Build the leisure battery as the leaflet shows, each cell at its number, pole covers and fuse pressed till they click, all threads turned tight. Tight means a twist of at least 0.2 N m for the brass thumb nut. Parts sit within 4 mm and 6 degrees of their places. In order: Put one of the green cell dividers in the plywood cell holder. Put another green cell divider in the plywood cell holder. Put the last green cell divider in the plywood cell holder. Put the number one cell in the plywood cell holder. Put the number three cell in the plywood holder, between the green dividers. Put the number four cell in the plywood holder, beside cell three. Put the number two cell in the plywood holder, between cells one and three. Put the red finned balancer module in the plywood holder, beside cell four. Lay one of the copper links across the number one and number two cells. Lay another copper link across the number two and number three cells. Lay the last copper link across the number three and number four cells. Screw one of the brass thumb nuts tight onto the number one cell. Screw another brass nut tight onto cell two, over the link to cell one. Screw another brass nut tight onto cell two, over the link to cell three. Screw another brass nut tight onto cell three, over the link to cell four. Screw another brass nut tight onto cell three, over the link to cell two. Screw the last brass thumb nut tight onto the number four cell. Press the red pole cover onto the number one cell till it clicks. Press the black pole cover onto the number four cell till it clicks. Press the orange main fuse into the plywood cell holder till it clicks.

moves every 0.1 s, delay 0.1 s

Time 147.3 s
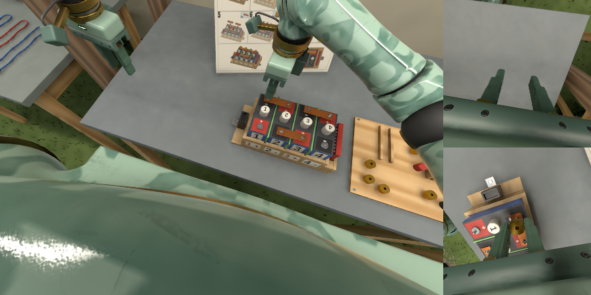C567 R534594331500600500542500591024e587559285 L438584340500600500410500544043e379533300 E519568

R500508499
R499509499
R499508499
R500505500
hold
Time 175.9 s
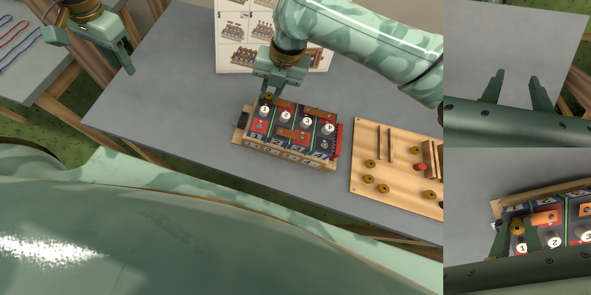C567 R534599331500600500592500460023e591548287 L438584340500600500410500544043e379533300 E519568

R499500500500555500500e501488502
R499500500500556500500
R499500500500556500500
R499500500500556500500
R499500500500556500500
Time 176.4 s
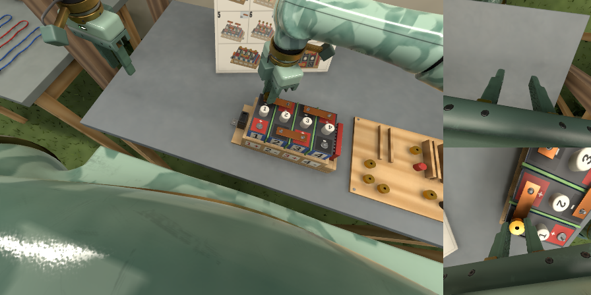C567 R534599331500600500514500401023e591540288 L438584340500600500410500544043e378533300 E519568

R499500500500556500500
R499500500500556500500
R499500500500556500500
R499500500500555500500
R499500500500555500500
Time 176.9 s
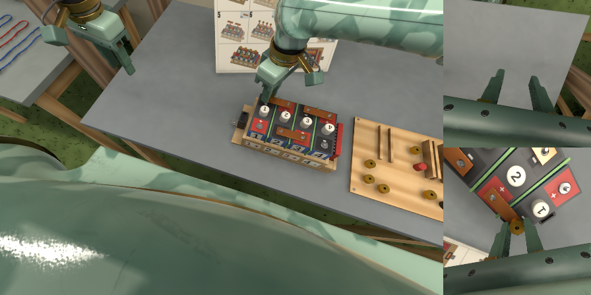C567 R534599331500600500422500437023e591532288 L438584340500600500410500544043e378533300 E519568

R499500500500556500500
R499501500500556500500
R499501500500555499500
R500501500500555499500
R500501500500556500500
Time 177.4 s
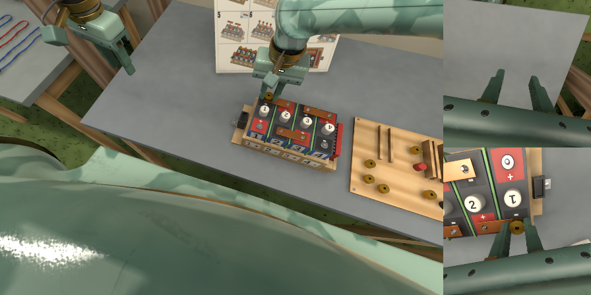C567 R533599331500600500406500534023e588523289 L438584340500600500410500544043e378533301 E519568

R500501500500556500500
R500501500500556500500
R499501500500555500500
R499500500500546500500
R500499500500533499500
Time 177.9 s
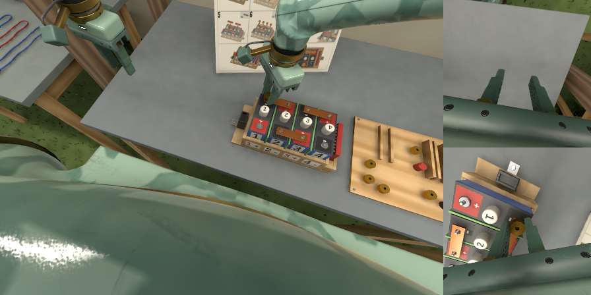C567 R533599331500600500477500597025e584514289 L438584340500600500410500544043e379533300 E519568

R501499500500518499500
hold
R500499500
hold
R500499500500500500511
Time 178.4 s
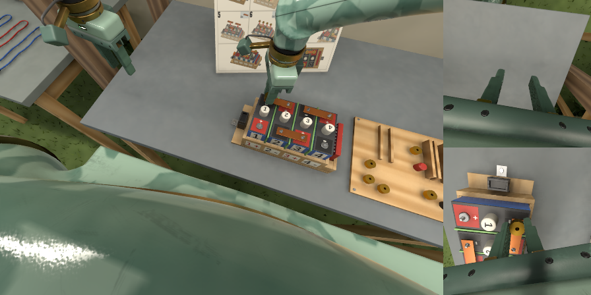C567 R534599331501600500499500600023e582511289 L438584340500600500410500544043e378533300 E519568

hold
R500499500
R500495499
R500489499
R502478498501497500500
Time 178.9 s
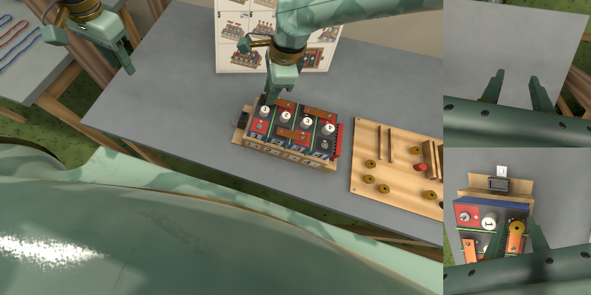C567 R533598331501600500499500600034e582511288 L438584340500600500410500544043e379533300 E519568

R505470496500491500500
R515471491500478500500
R524478487500464501500
R530486483499455501500
R532493482499451500503
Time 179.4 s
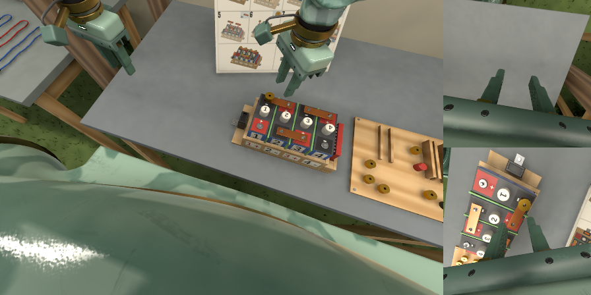C567 R541585327500600501461499592034e591505283 L438584340500600500410500544043e379533300 E519568

R532496481500450500500
R533497482500450500500
R533498481499450499500
R533498481499450499500
R532499482500450500500
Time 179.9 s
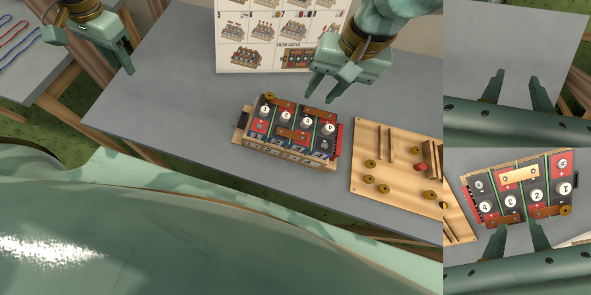C567 R558583317500600500403500524037e610513272 L438584340500600500410500544043e378533300 E519568

R532501482500450500500
R532503482499450499500
R532504482499450499503
R532507481500450500500
R532511481500450500500
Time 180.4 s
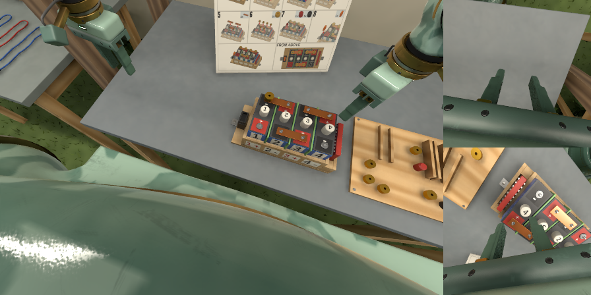C567 R576584307500600500423500436040e625523257 L438584340500600500410500544043e379533300 E519568

R533516481500450500500
R532519482500450500500
R532523482500450499500
R532525482500451499500
R532527482500450500500
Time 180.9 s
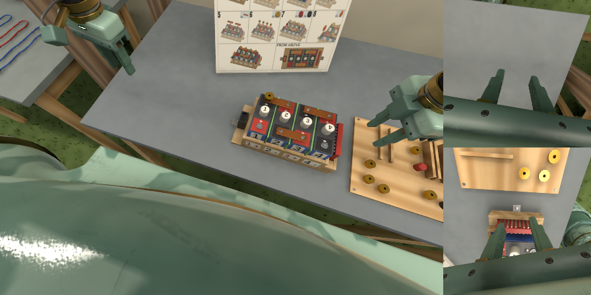C567 R593594298500600500504500400040e633535239 L438584340500600500410500544043e378533300 E519568

R531527482500450500500
R528528484500456499500
R523527487500464499503
R514521492500477500500
R506514497501490500500
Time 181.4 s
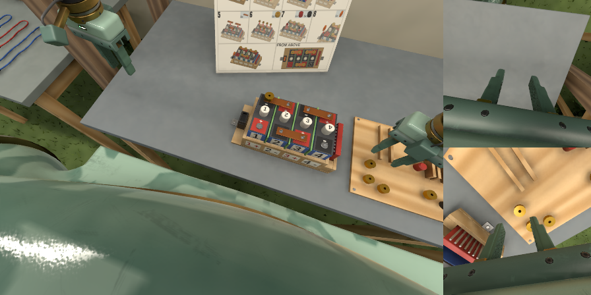C567 R608609289500600500573500432043e635542224 L438584340500600500410500544043e378533300 E519568

R502507499501497500500
hold
hold
hold
R499503500
R500508500
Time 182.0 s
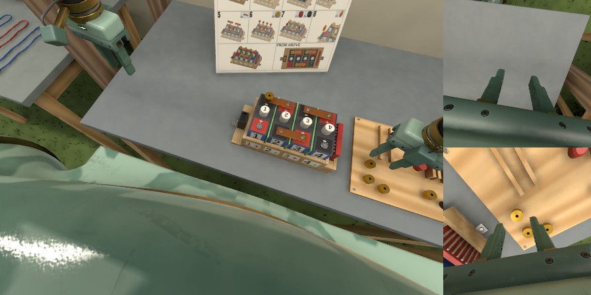C567 R609612289500600500576500435043e635543223 L438584340500600500410500544043e378533300 E519568

R500515500
R500519500
R500519501
R500516500
R500510500500500499500
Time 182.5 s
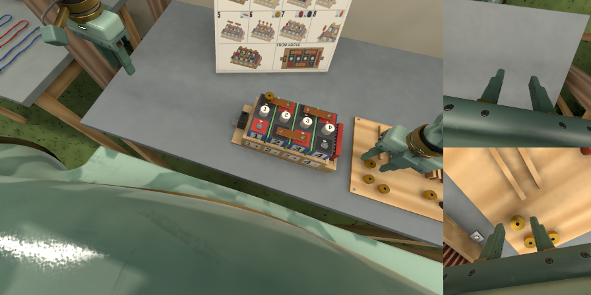C567 R609621289500600500576500435043e635546224 L438584340500600500410500544043e378533300 E519568

R500505499
R500502500
hold
hold
R500499499500500500460
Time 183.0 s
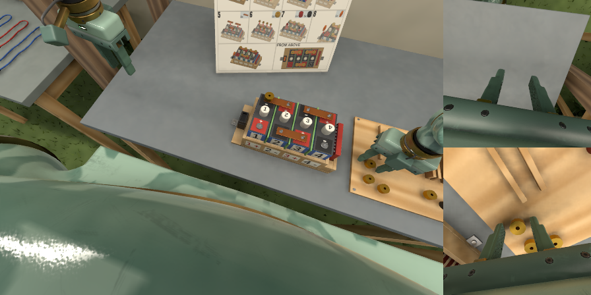C567 R609623289501600500576500435043e634547225 L438584340500600500410500544043e378533300 E519568

R500499499500500500460
R500499500500500500468
hold
hold
hold
R499495499
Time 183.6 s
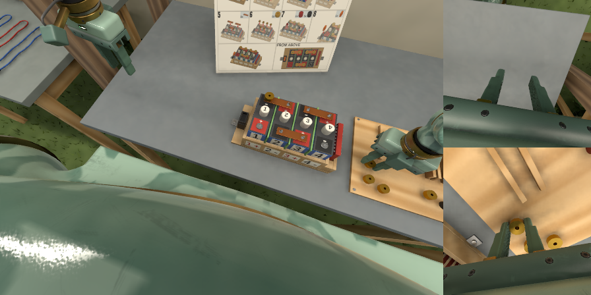C567 R609623289501600500576500435025e634547225 L438584340500600500410500544043e378533300 E519568

R499488499
R498478501500499500500
R495469503500496500500
R487462508500488500500
R478460513499481500500
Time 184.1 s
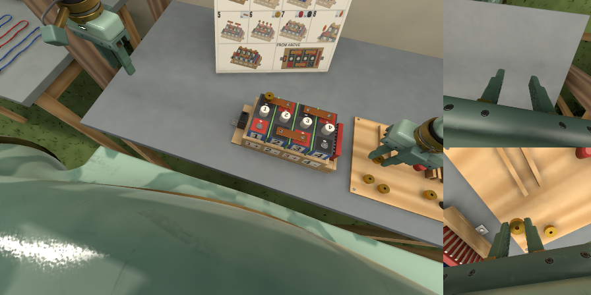C567 R607612290501600501579500439025e635544224 L438584340500600500410500544043e378533300 E519568

R471460517499476500500
R466461520499472500500e495487534
R464462521500470500500
R462464522500469501500
R459469524500467501500
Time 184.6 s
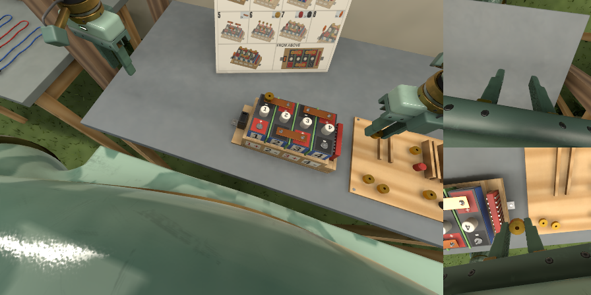C567 R590591300501600500599499483025e633539239 L438584340500600500410500544043e379533300 E519568

R456475526500464500500
R454484528500462500500
R452491529500460500500
R452497528500460501500
R453502528501461501500
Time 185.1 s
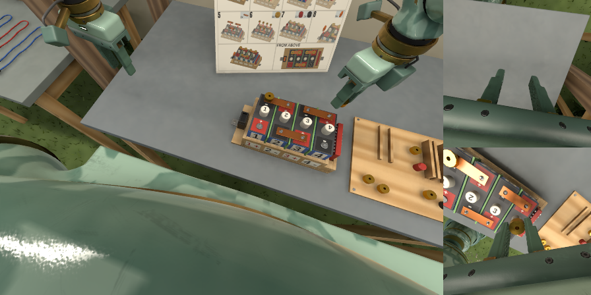C567 R566582315501600499586500551025e620536264 L438584340500600500410500544043e379533300 E519568

R456508526501464501500
R462513522501469500500
R475521514501479500500
R488526507501490501500
R497522502501497501500
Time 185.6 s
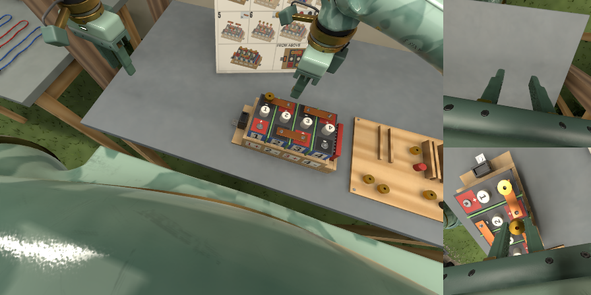C567 R547589326501600500547500588025e602544280 L438584340500600500410500544043e379533300 E519568

R500514500
hold
hold
R501500499
hold
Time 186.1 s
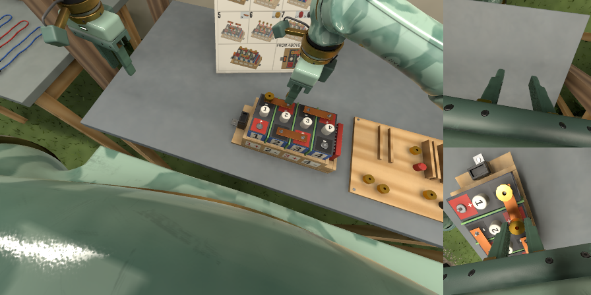C567 R547594327500600500546500589025e601550280 L438584340500600500410500544043e379533300 E519568

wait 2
R500501499
R501504499
R502507499
R501508499
R500507499
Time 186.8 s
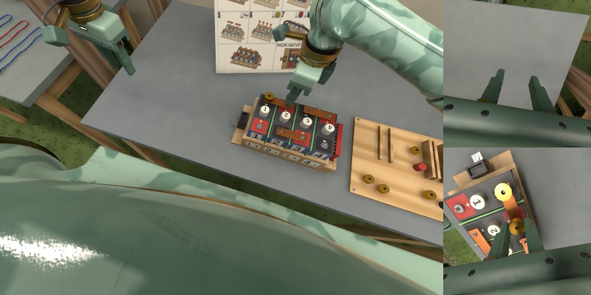C567 R547596326500600500546500589025e601552279 L438584340500600500410500544043e379533300 E519568

R500505499
R500504499
R500503499
hold
hold
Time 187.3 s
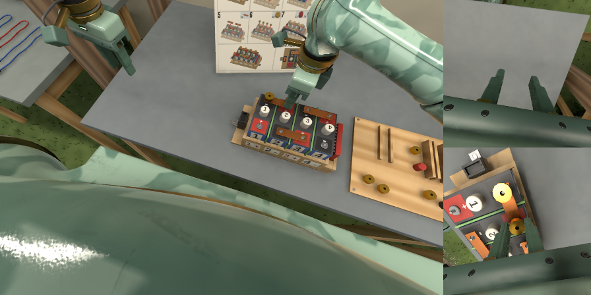C567 R547599326500600500546500589025e601554279 L438584340500600500410500544043e379533300 E519568

R500501500500516500500
R500501500500534500500
R500501500500547500500
R500501500500553500500
R500501500500557500500
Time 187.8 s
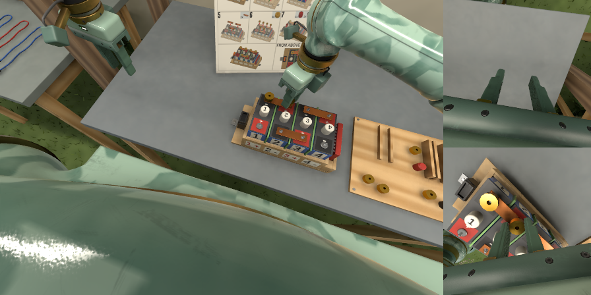C567 R547599326500600500584500554025e602550279 L438584340500600500410500544043e379533301 E519568

R500501500500558500500
R500501500500558500500
R500501500500557500500
R500501500500557500500
R500501500500558500500
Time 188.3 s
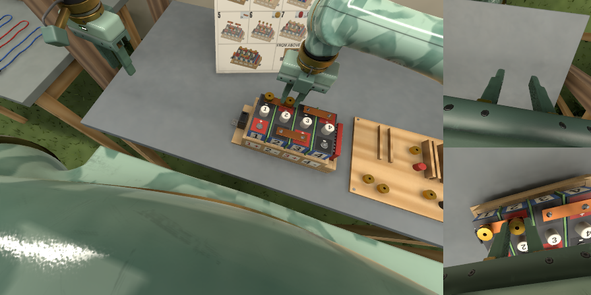C567 R547599326500600500588500453025e603542280 L438584340500600500410500544043e379533301 E519568

R500501500500557500500
R500501500500557500500
R500501500500558500500e498489502
R500501500500558500500
R500501500500557500500
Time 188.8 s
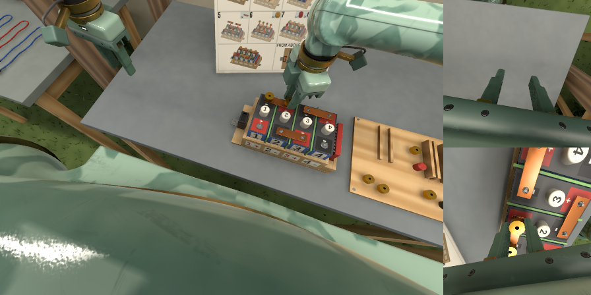C567 R547599326500600500502500400025e603534281 L438584340500600500410500544043e379533301 E519568

R500501500500557500500
R500501500500557500500
R500501500500557500500
R500501500500558500500
R500501500500558500500
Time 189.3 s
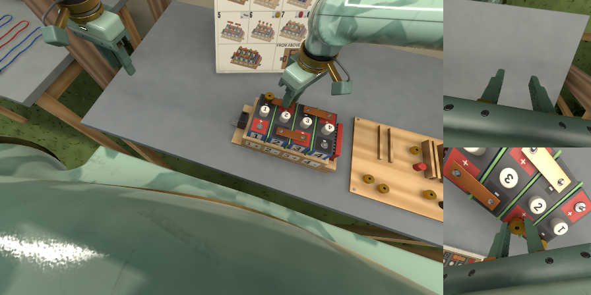C567 R547599326500600500414500449025e602526282 L438584340500600500410500544043e379533301 E519568

R500501500500557500500
R500501500500557500500
R500501500500557500500
R500501499499557500500
R501501499499558500500
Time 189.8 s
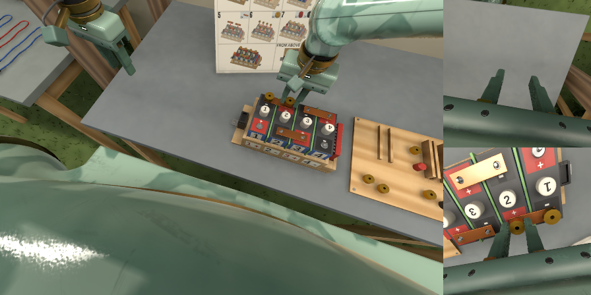C567 R547599326500600500413500550025e599517282 L438584340500600500410500544043e379533301 E519568

R501501499500557499500
R501501499500557499500
R501501499499555499500
R501501499499545499500
R501501499500533500500
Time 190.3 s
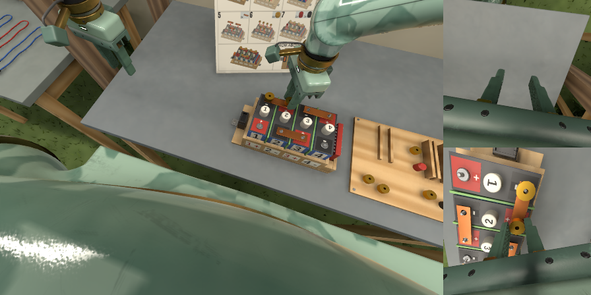C567 R547599326500600500498500600025e593508283 L438584340500600500410500544043e379533300 E519568

R501501499500518500500
hold
hold
R501501499500500499510
hold
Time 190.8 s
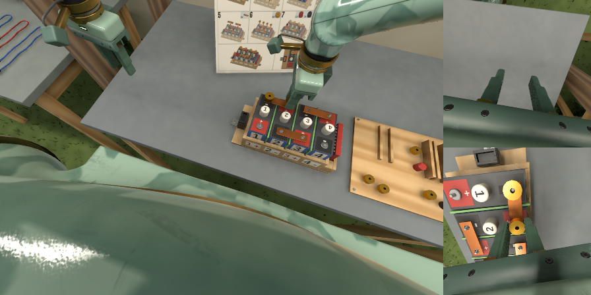C567 R547599326499600500522500598025e591505283 L438584340500600500410500544043e379533300 E519568

R500501499500499500500
hold
R499499500500497500500
R500499500500484500500
R500500500500468500500
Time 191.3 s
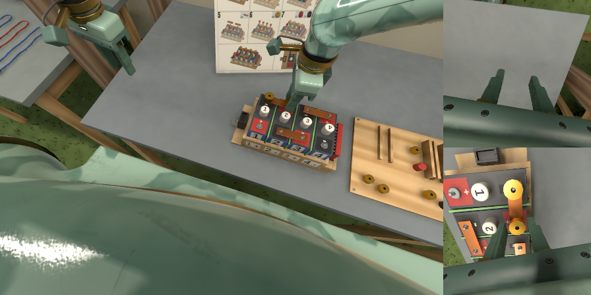C567 R547599326500600500517500599034e591505283 L438584340500600500410500544043e379533300 E519568

R500500500500455500500e508511500
R500499499500447500500
R500499499500445501500
R500500499500444501500
R500500500500444500500
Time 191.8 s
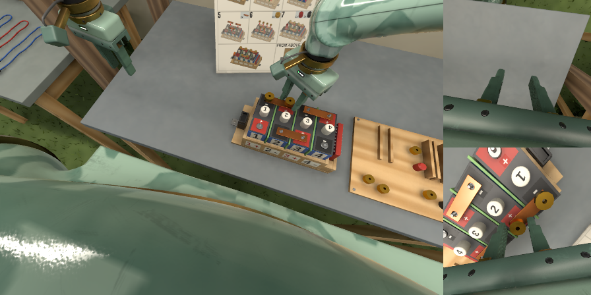C567 R547599326499600500434500575034e596512282 L438584340500600500410500544043e379533300 E519568

R499500500500444500500
R499500500500444500500
R500499500500444500500
R500499499500444500500
R500500499500444500500
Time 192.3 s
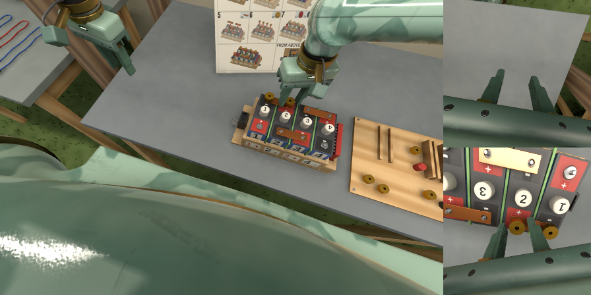C567 R547599326500600500402500481034e600522282 L438584340500600500410500544043e379533300 E519568

R500500500500444500500
R500500500500444500500
R500500499500444501500
R500500499500444501500
R500499500501444500500
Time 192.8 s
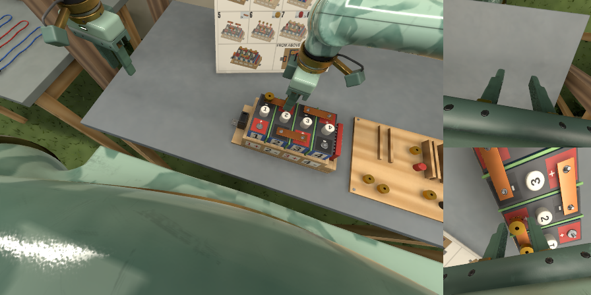C567 R547599326499600499467499406034e603531281 L438584340500600500410500544043e379533300 E519568

R499499500501444500500
R499499500500444500500
R500500500500444500500
R500500499500444500500
R500500499501444500500
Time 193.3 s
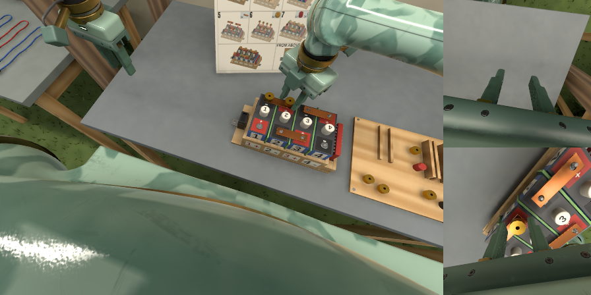C567 R547599326500600499565500424034e603539281 L438584340500600500410500544043e379533300 E519568

R500499500501444500500
R500499500500444500500
R500500500500445500500
R500500499500446500500
R499500499500455500500
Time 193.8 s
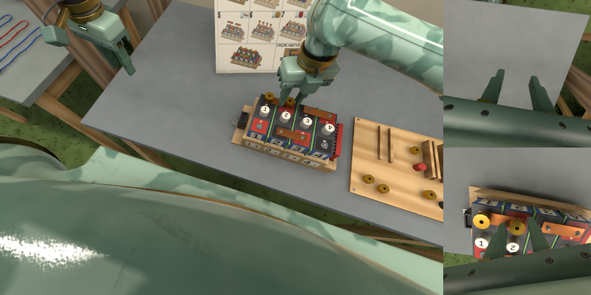C567 R547599326500600500599500517034e603546280 L438584340500600500410500544043e379533300 E519568

R499500500500468500465
R500500500500483500500
hold
hold
R500499499500503500500
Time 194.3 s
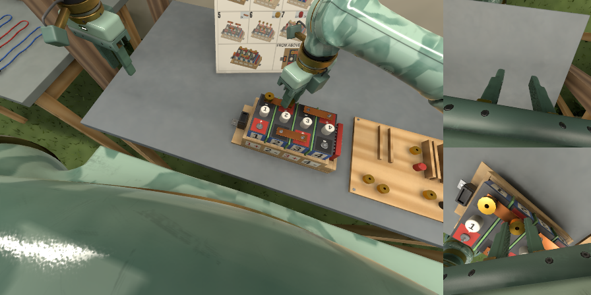C567 R547599326500600500584500554025e602550279 L438584340500600500410500544043e379533300 E519568

R500499499500516500500
R500499499500532500500
R500499499500545500500
R500499499500551500500
R500499499500555500500
